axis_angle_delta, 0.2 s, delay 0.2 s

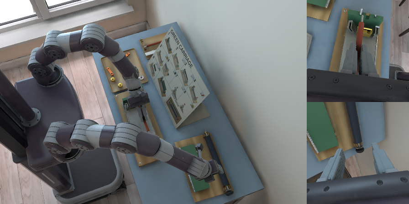R 598 -480 169, 47 -3 -88, 88 -7 47, 56. L 412 -117 121, -1 -71 -71, -100 0 1, 11. Base. Camera 266 -747 1474, 14 45 -88, 94 -34 -2

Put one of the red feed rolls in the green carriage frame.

right rotation: -0.56 0.82 -0.08 0.1
left position: -0.4 0.1 -3.7; rotation: 1.00 -0.02 -0.03 2.7; gripper: 0.0
